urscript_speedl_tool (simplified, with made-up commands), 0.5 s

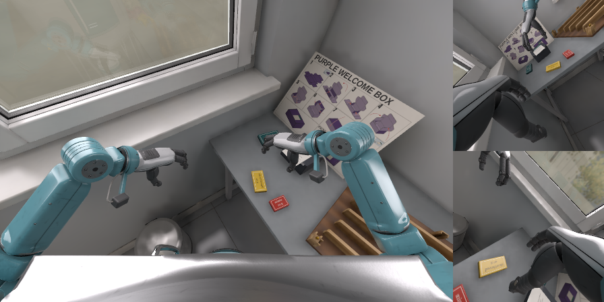R 159 487 296, -5 100 4, -70 -6 71, 80, tips 15 -1 125, 21 94 126, 4 94 125. L -163 482 242, 5 100 4, -76 7 -64, 72, tips 15 -4 124, 21 -90 125, 4 -90 125. Base. Head 0 56. Camera 1426, 0 83 56, 100 0 0

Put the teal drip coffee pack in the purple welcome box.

right: speedl(in_tool([-0.163, 0.136, 0.065, 0.06, -0.01, 0.44]), a=5)
right: rq_move(44)
right: set_thumb([0.000, 0.000, 0.000])
right: set_index([0.000, 0.000, 0.000])
right: set_middle([0.000, 0.000, 0.000])
left: speedl(in_tool([0.000, 0.000, 0.000, 0.00, 0.00, 0.00]), a=5)
left: rq_move(66)
left: set_thumb([0.000, 0.000, 0.000])
left: set_index([0.000, 0.000, 0.000])
left: set_middle([0.000, 0.000, 0.000])
set_base([0.000, 0.000, 0.001])
set_head([0.00, 0.00])
